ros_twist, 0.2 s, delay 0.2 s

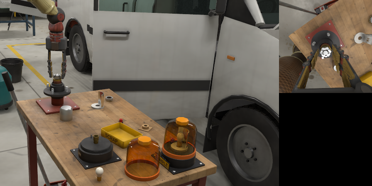R 490 247 171, 0 0 -100, 97 -24 0, 45. Camera 378 -1473 723, 28 89 -35, 96 -27 7

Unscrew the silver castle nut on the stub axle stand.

twist: {linear: {x: 0.000, y: 0.000, z: 0.000}, angular: {x: -0.02, y: 0.01, z: -0.11}}
gripper: {position: 0.020}
